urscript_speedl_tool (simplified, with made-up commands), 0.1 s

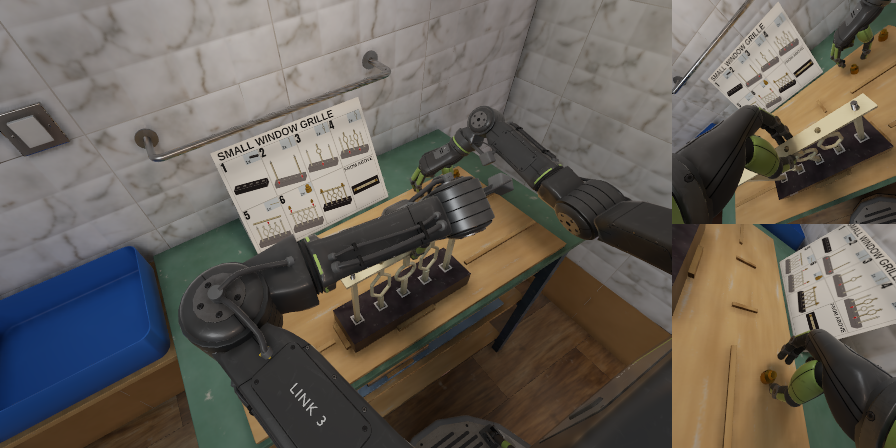R 201 660 690, -1 100 0, -100 -1 0, 40, tips 15 19 124, 24 74 126, 6 74 125, -10 40 66, -21 39 59. L 86 511 390, 0 100 -1, 50 -1 -87, 22, tips 14 -27 125, 24 -64 126, 6 -64 125, -10 -43 56, -22 -41 51. Base. Camera 731, -7 74 66, 100 10 0

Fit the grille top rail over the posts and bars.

right: speedl(in_tool([0.000, 0.000, 0.000, 0.00, 0.00, 0.00]), a=5)
right: rq_move(148)
right: set_thumb([0.000, 0.000, 0.000])
right: set_index([0.000, 0.000, 0.000])
right: set_middle([0.000, 0.000, 0.000])
right: set_ring([0.000, 0.000, 0.000])
right: set_little([0.000, 0.000, 0.000])
left: speedl(in_tool([-0.003, 0.000, -0.003, 0.00, 0.00, 0.00]), a=5)
left: rq_move(175)
left: set_thumb([0.000, 0.044, -0.003])
left: set_index([0.001, -0.051, -0.001])
left: set_middle([0.000, -0.050, 0.002])
left: set_ring([0.001, 0.006, 0.011])
left: set_little([0.000, 0.000, 0.000])
set_base([0.000, 0.000, 0.00])
